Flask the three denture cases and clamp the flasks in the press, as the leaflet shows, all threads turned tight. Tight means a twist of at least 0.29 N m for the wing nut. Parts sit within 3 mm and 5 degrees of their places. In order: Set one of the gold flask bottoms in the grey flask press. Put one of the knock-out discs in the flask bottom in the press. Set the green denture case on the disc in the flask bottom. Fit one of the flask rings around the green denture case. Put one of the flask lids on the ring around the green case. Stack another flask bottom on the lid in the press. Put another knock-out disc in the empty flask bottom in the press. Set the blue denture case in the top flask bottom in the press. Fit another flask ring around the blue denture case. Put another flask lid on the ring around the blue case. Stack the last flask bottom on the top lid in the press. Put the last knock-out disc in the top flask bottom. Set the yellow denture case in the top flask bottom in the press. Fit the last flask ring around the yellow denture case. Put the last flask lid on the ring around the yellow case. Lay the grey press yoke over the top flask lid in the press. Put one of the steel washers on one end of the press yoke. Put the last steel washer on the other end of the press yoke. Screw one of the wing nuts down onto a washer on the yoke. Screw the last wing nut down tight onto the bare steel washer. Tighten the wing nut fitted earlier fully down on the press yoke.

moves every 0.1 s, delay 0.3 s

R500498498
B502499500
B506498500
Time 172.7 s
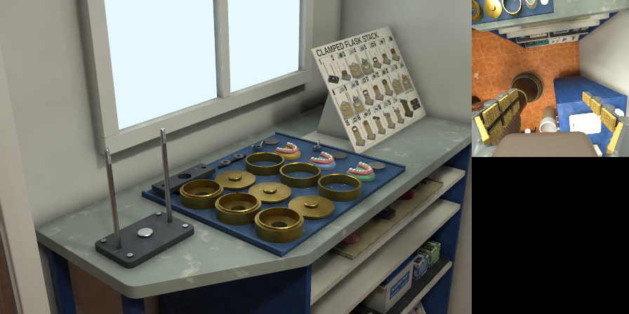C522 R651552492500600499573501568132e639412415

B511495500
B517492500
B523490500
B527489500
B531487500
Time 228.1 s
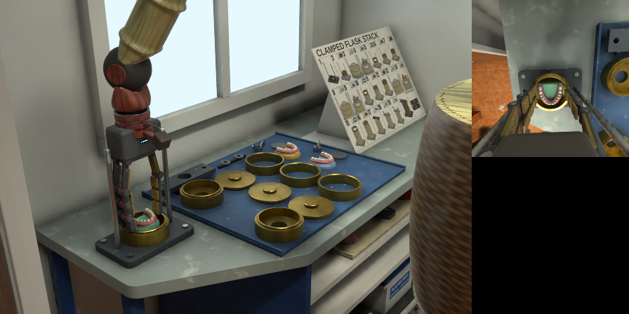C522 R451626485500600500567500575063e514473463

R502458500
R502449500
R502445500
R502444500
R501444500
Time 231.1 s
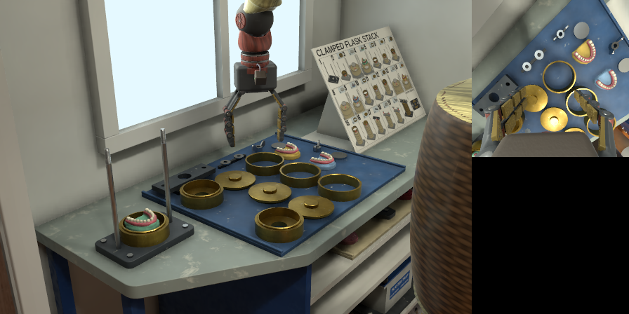C522 R511620561500600499599500512105e550468508

hold
hold
R500498498
hold
hold
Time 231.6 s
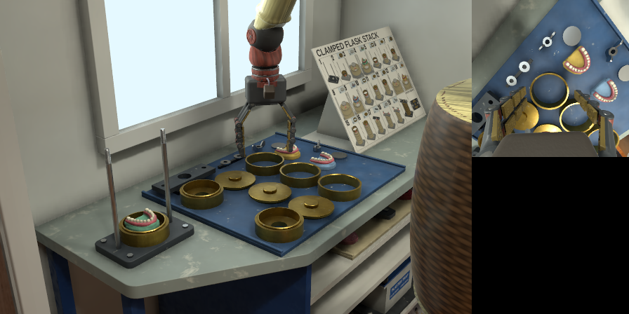C522 R514627565500600499600500510105e551473512

R500498500
hold
R500498499
hold
hold
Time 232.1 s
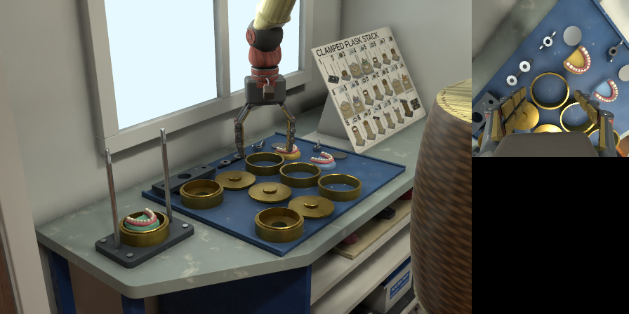C522 R514627565500600499600500510105e551473512

hold
R500507499
R500515498
R501518498
R500513500501501501500
R500506500
hold
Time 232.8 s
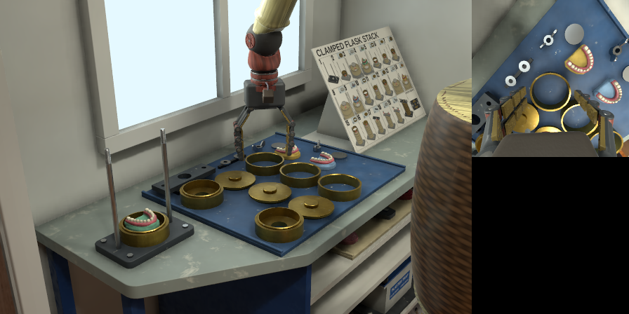C522 R513631564501600499600500510105e550478513

hold
R501498499500499500460
R501499499500500500460
R501499499500500500460
R501498499
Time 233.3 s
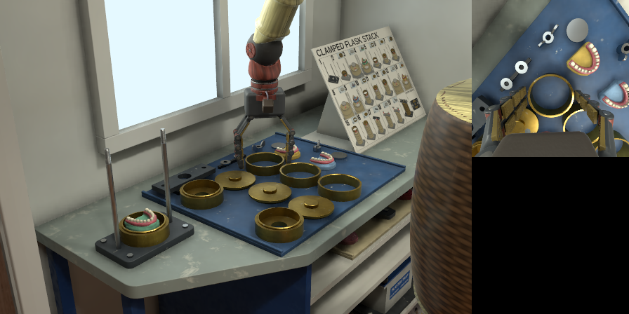C522 R513634565500600500600500509105e550479513

R501498499500500500460
R500498500500500500490
R501498500500500500490
R501498499500500500490
R501497499
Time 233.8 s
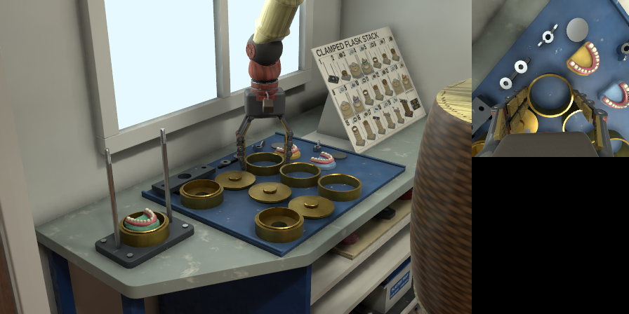C522 R513635565500600500600500509095e550479513

R500490498
R499480497
R494468491
R489459482
R482458473
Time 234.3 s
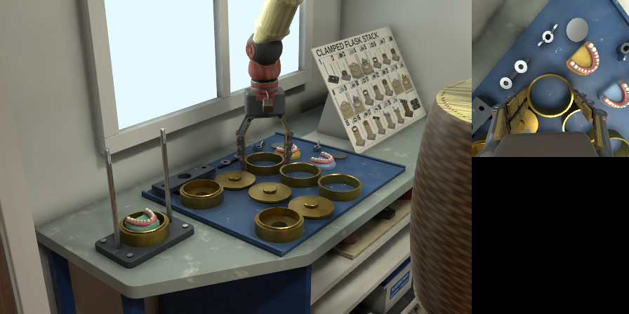C522 R513633564500600500600500509095e550476512

R478461468
R475465464
R474467463
R475468463
R475467463
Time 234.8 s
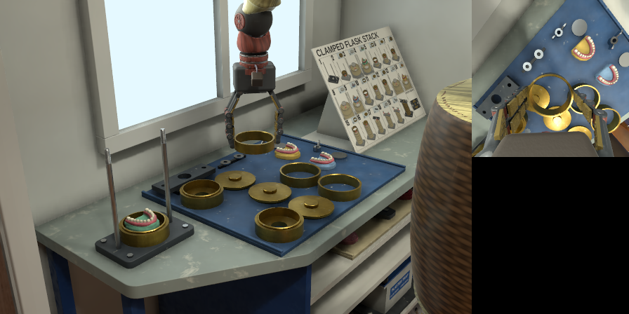C522 R504613553500600501600500509095e547459500

R475467463
R475467463
R475468464
R475467464
R475467464
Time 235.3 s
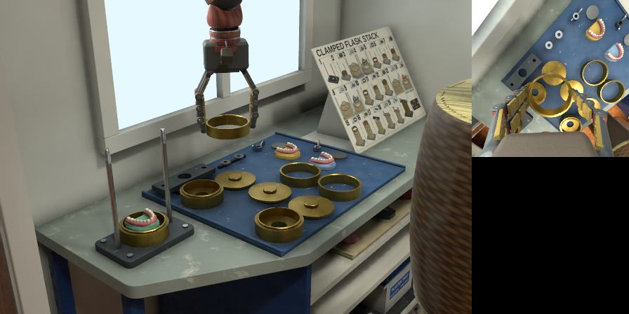C522 R489597533500600501600500509095e543447485

R475467464
R475468463
R474470462
R472473461
R472479460
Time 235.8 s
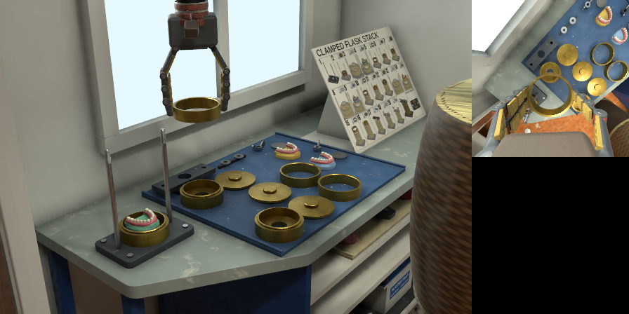C522 R474580514501600501600499509095e541438471

R472490459
R473502461
R478520468
R486536478
R494547489
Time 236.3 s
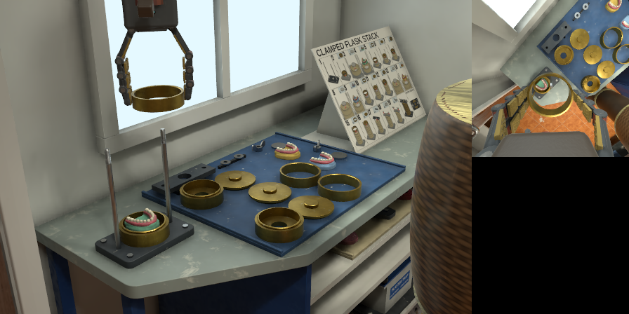C522 R458571493501600501600499509095e534437460

R498551497
R501552500
R503552501
R503550501
R502546501
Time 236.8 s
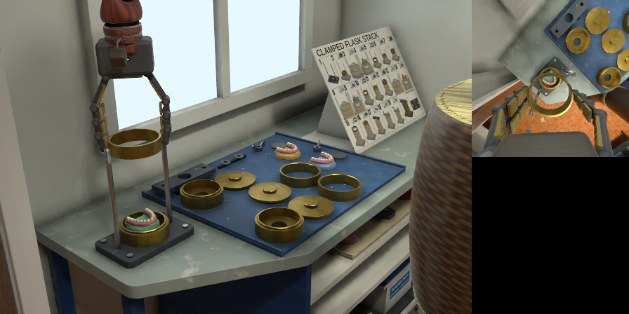C522 R451594485501600500600499509095e523453460

R502534501
R503522501
R502508501
R503500501500500501500
R502497500
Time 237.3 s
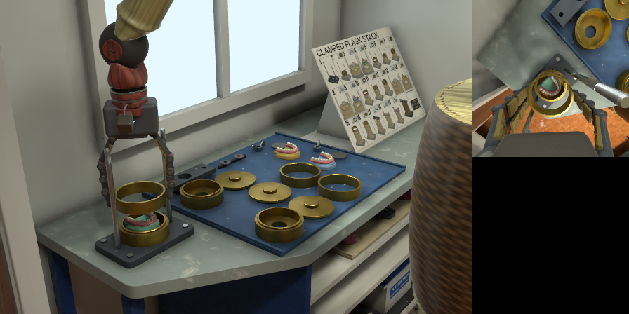C522 R451618484501600500600499509095e516468462

R502498500
hold
hold
hold
R502497501
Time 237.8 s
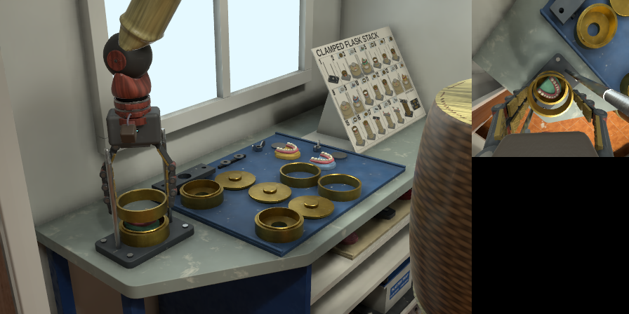C522 R451620485500600500600500509095e516468462

hold
hold
hold
R502503499
R503509499
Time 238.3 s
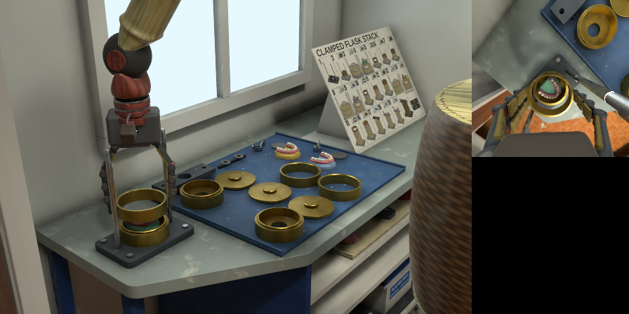C522 R451620485500600500600500509095e516468463

R503511499
R501509500
R501506500
R502504500
hold
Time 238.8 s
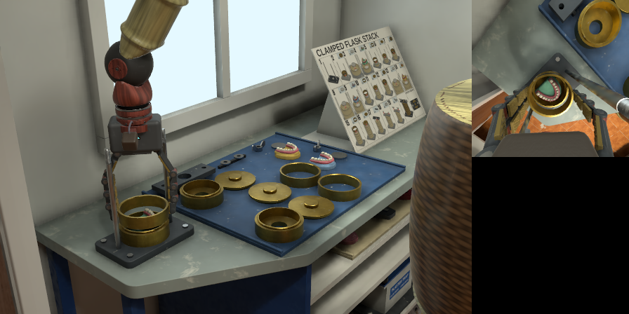C522 R452624485500600500600500509095e515472463

hold
R502499500
hold
R502499500500500500510
hold
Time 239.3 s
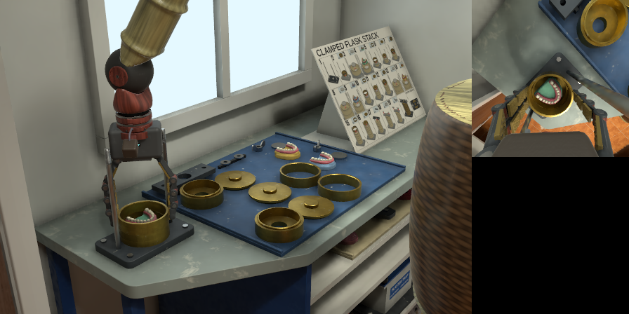C522 R452626485500600500600500509095e514473463

hold
hold
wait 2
R501493499
R502485499
R502473500
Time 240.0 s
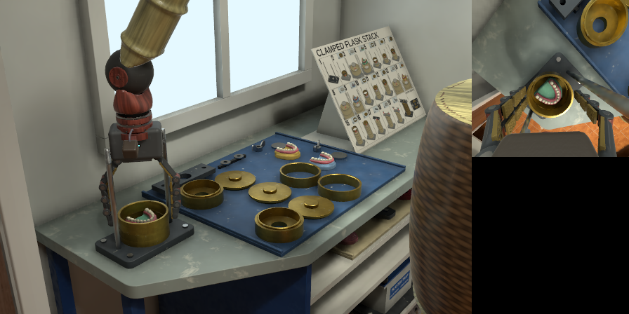C522 R452627485500600500600500509105e514474463

R502461500
R501451500
R502447500
R502446500
R501446500
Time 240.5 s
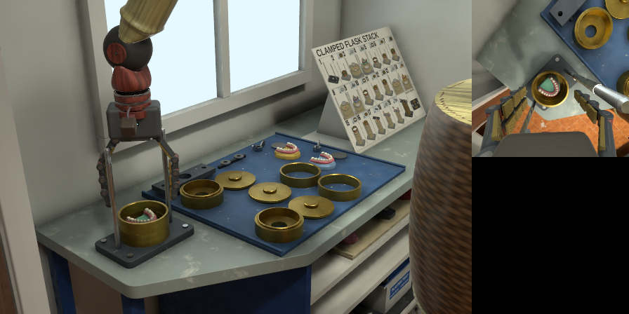C522 R452611485500600500600500509105e519462461

R503448503500500500460
R506450507500500500460
R513459516499500499460
R522474529499499499500
R528489539500499499460
